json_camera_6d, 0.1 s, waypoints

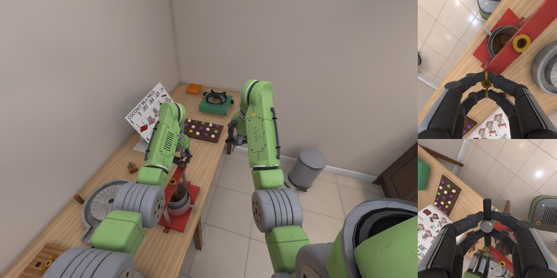R 112 -4 735, -10 49 87, 32 84 -43, 7, tips 18 -11 146, 18 12 146, -18 12 146, -18 -12 146. L -123 95 796, 1 72 70, -93 26 -25, 0, tips 19 5 146, 18 -9 146, -18 -7 146, -18 7 146. Base. Camera 849, 0 -72 -69
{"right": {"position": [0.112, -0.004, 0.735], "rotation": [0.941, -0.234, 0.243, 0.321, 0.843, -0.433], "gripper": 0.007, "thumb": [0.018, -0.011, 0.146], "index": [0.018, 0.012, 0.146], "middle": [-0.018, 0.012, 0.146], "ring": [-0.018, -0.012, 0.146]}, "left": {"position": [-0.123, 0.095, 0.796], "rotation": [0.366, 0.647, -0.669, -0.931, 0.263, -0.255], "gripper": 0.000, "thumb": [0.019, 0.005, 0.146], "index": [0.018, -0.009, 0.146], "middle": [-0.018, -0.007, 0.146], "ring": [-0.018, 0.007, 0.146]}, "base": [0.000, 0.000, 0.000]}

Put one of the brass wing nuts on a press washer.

{"right": {"position": [0.112, -0.004, 0.734], "rotation": [0.940, -0.238, 0.245, 0.326, 0.841, -0.433], "gripper": 0.000, "thumb": [0.018, 0.013, 0.132], "index": [0.019, -0.027, 0.119], "middle": [-0.018, -0.026, 0.121], "ring": [-0.018, 0.024, 0.124]}, "left": {"position": [-0.123, 0.097, 0.796], "rotation": [-0.163, 0.679, -0.716, -0.987, -0.103, 0.126], "gripper": 0.000, "thumb": [0.019, -0.021, 0.129], "index": [0.018, 0.031, 0.117], "middle": [-0.018, 0.030, 0.119], "ring": [-0.018, -0.030, 0.119]}, "base": [0.000, 0.000, 0.000]}
